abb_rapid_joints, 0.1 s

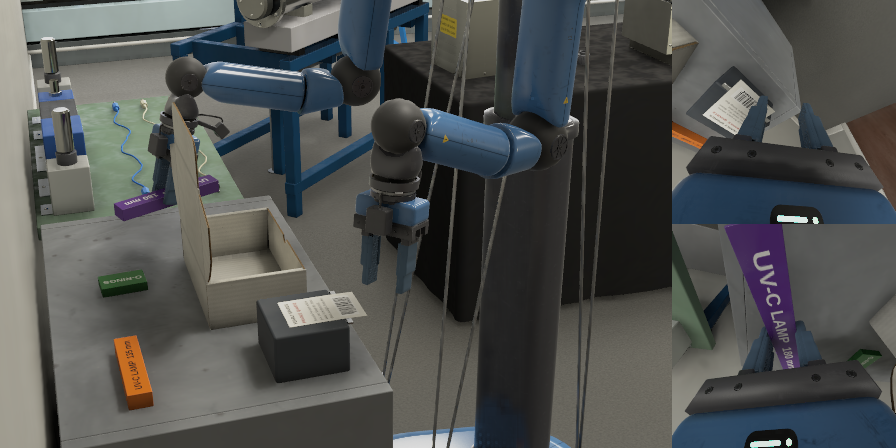R joints 21 1 103 2 -88 -23, 472 -353 967, 25 -5 -97, -3 100 -6, 33. L joints 5 -3 117 -2 -106 16, 434 253 1020, 13 5 -99, -36 93 0, 45. Torso joints 845. Base. Camera 1271 1284 1701, -54 -74 -41, -80 60 -2
T_ROB_R: MoveAbsJ [20.5,0.5,102.6,2.2,-88.2,-22.6], vmax, fine, tool0;
T_ROB_R: g_MoveTo 33.0;
T_ROB_L: MoveAbsJ [4.7,-2.7,116.7,-2.3,-106.3,15.6], vmax, fine, tool0;
T_ROB_L: g_MoveTo 45.0;
Set_torso [845.0];
Set_base [0.0,0.0,0.0];

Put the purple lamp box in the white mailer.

T_ROB_R: MoveAbsJ [19.2,-8.2,114.3,1.7,-91.2,-26.5], vmax, fine, tool0;
T_ROB_R: g_MoveTo 30.0;
Set_base [-0.1,0.2,0.0];
